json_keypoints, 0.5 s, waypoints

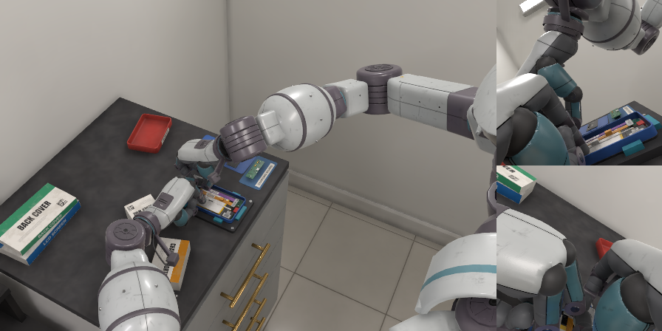R 729 -60 934, 7 -2 -100, 99 -14 7, 0, tips 24 50 134, 28 67 136, 9 55 79. L 698 -21 923, -7 -66 -75, -7 76 -65, 0, tips 29 -55 100, 26 -60 154, 9 -54 93. Base. Camera 218 628 1911, 32 -60 -73, -88 -47 0
{"right": {"points": [720.4, -57.8, 1053.8, 719.2, -58.4, 933.4, 738.9, -61.2, 934.9], "thumb": [24.3, 49.9, 133.6], "index": [27.8, 67.2, 136.3], "middle": [9.0, 55.2, 78.8]}, "left": {"points": [707.0, 57.6, 1013.1, 697.8, -13.5, 916.4, 699.2, -28.6, 929.4], "thumb": [29.3, -54.7, 99.7], "index": [25.7, -60.4, 153.9], "middle": [8.6, -54.4, 93.1]}, "base": [0.0, 0.0, 0.000]}

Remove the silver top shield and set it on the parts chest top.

{"right": {"points": [728.7, -109.5, 1051.4, 727.1, -110.0, 931.0, 746.9, -112.8, 932.4], "thumb": [27.3, 67.9, 122.1], "index": [31.8, 48.7, 123.8], "middle": [9.0, 56.2, 78.8]}, "left": {"points": [706.9, 51.5, 993.1, 697.2, -18.1, 895.4, 698.6, -33.4, 908.1], "thumb": [29.4, -55.1, 99.8], "index": [28.0, -49.2, 149.5], "middle": [8.3, -54.2, 92.5]}, "base": [-0.1, 0.1, 0.000]}
